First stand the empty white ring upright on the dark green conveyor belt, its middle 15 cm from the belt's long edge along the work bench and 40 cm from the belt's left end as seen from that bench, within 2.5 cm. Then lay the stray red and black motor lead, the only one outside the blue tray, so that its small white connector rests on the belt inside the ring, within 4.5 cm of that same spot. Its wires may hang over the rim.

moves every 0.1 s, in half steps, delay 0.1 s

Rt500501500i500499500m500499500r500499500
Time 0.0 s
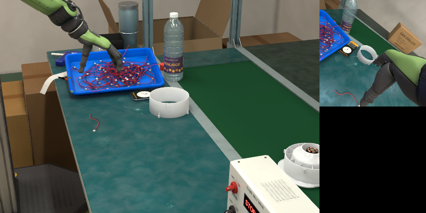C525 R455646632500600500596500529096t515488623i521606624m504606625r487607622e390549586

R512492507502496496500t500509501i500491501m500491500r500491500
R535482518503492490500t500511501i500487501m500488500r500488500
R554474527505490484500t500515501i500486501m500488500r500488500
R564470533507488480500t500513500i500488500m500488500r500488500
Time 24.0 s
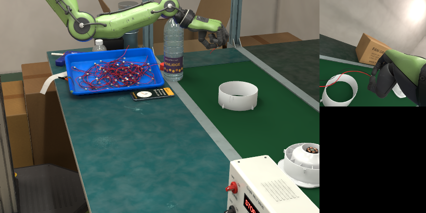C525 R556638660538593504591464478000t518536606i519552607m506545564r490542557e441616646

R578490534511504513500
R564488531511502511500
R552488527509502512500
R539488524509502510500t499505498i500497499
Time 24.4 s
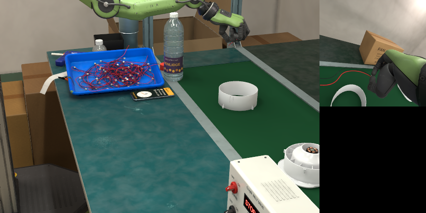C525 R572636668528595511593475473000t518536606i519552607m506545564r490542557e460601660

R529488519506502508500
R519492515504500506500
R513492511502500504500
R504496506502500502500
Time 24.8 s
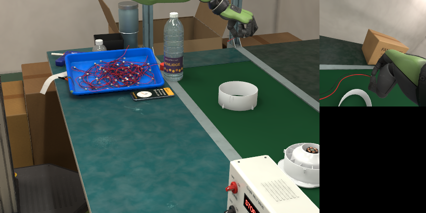C525 R577634673523596515594482472000t516536606i519553608m506545564r490542557e469586666

hold
hold
hold
hold
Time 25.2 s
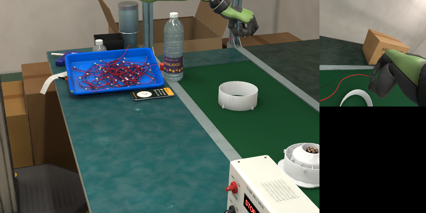C525 R578634673523596516594482472000t516536606i519553608m506545564r490542557e470583667

hold
hold
R500504500
R500512500e502510500
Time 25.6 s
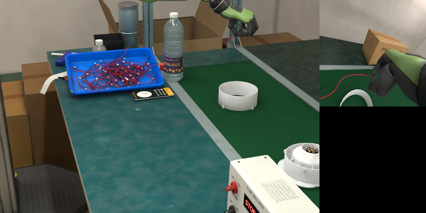C525 R578634673523596516594482472000t516536606i519553608m506545564r490542557e470583666

R500522500e500524500
R500534500e500532500
R502540500e502532502
R502546500e504532502
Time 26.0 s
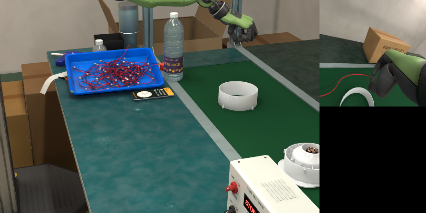C525 R578640673523596516594483472000t516536606i519553608m506545564r490542557e470587667

R500546502e502536502
R500540502t502504498i501496498e500540500
R500542500e500542500
R500542500e500542500
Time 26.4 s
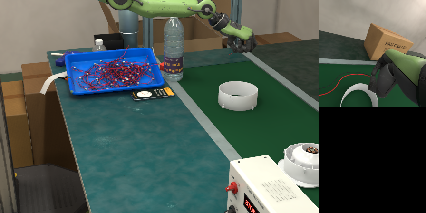C525 R578649673523596516594482472000t517536606i519553608m506545564r490542557e471595667

R500542500e500542500
R500542500e500542500
R498540500e500544500
R500538500e500540500
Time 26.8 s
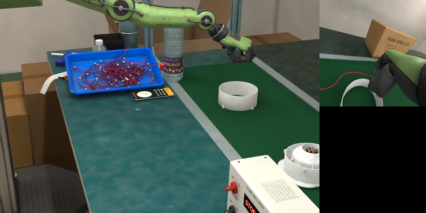C525 R578659673523596516594483472000t518536606i519553608m506545564r490542557e471604667

R500540500e500538500
R500540500e500540500
R500538500e500542500
R500540500e500542500
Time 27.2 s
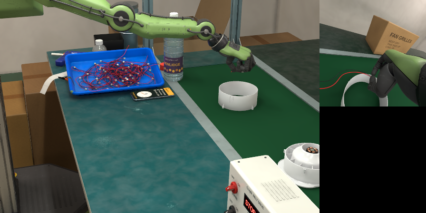C525 R578668673523596516594482472000t518536606i519553608m506545564r490542557e471613667

R500542500e500542500
R500542500e500542500
R500540500e500542500
R500542500e500540500
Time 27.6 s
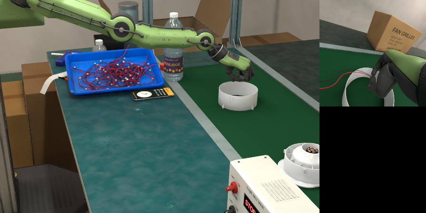C525 R578677673523596516594482472000t518536606i519553608m506545564r490542557e471622667

R500540500e500542500
R500540500e500542500
R500542500e500540500
R498542500e500542500
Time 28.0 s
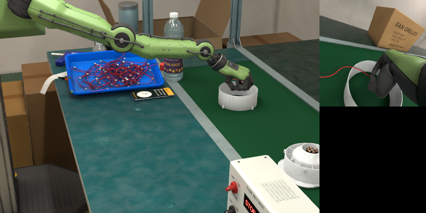C525 R578686673523596516594482472000t518536606i519553608m506545564r490542557e471632667

R500536502e500540500
R500532502e498542500
R500524502e498544498
R500516500e498528498
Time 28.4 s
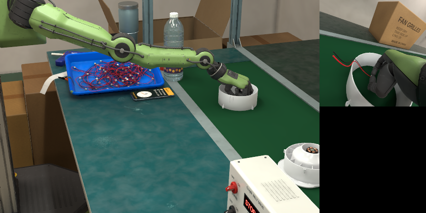C525 R578694673523596516594482472000t518536606i519553608m506545564r490542557e471640667

hold
hold
hold
hold
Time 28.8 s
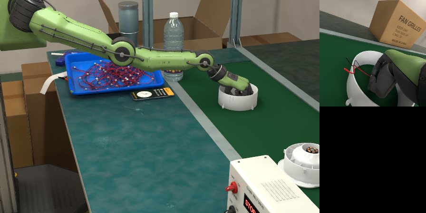C525 R578695673523596516594482472000t518536606i519553608m506545564r490542557e471644667

R498500500t500503499i500497498
R498498500t500501500i500499500
R500496500t500499500i500501500
R500496500t500497500i500503500
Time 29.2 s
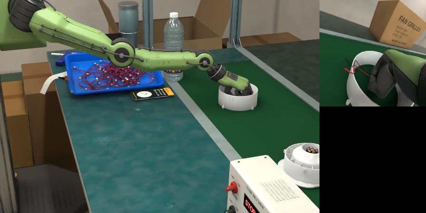C525 R578694673523596516594482472000t517536607i519553609m506545564r490542557e470645666

R500486500498500500500t500495501i500504500
R500476500498498500500t500491501i499512500m500499503r500499503
R500458500496496498500t499490500i498515499m500500506r500499505
R498442502494494496500i498512499m500500506r500498506
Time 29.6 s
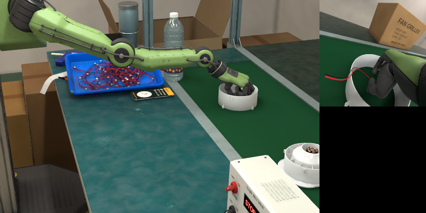C525 R578690673523596514594482473008t517529607i519561608m506544566r490542559e470645666

R496426502489492491500t500497499m500500506r500499505
R492416504485488485500m500499504r500499504
R482420507483486485500m500499503
R471428512483486485500m500500502
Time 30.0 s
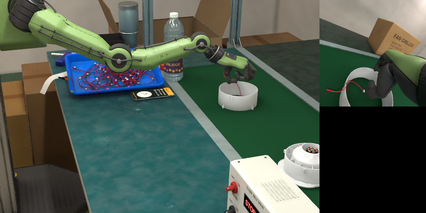C525 R577674673530595508594472482017t517524606i517570608m506543573r490540565e468649665

R461442514485486487500
R455456514487488491500
R455466514492492492500
R457472514494494494500
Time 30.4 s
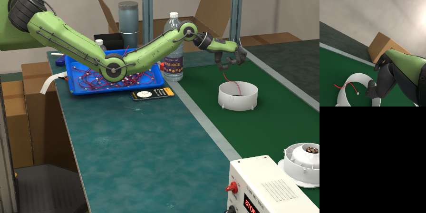C525 R568662675538593500592462493017t517524606i517570608m506544574r490540566e463657663

R463478514496496496500
R471484512498496498500
R484490509
R494498504
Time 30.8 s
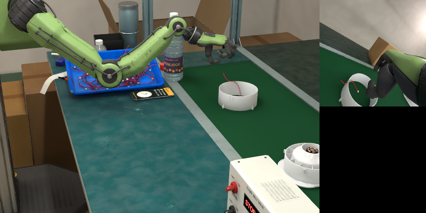C525 R561657678541591499591459498017t517524606i517570608m506544574r490540566e459663662

hold
hold
hold
hold
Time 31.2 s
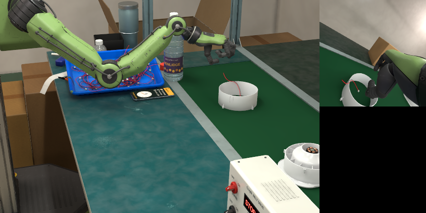C525 R561657678540592499591460498017t517524606i517570608m506544574r490540566e459663662

hold
hold
hold
hold
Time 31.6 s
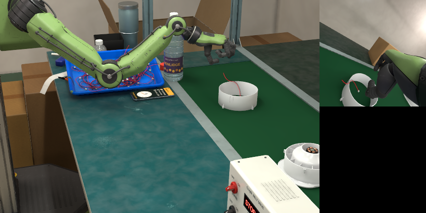C525 R561657678540592499591460498017t517524606i517570608m506544574r490540566e459663662

done
